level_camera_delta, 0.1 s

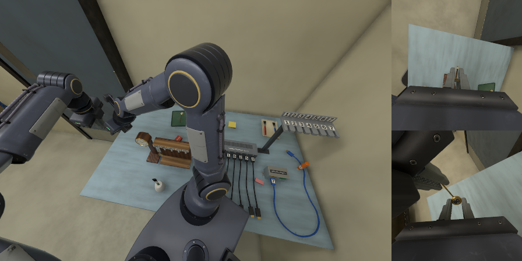R -362 473 359, -62 77 14, 45 20 87, 23. L -409 433 359, -16 97 17, 9 -16 98, 9. Base. Head -53 53. Camera 741, 0 80 60, 100 0 0

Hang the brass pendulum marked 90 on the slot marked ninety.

R500500500500500500477 L500500500500500500491 B500500500 E500500
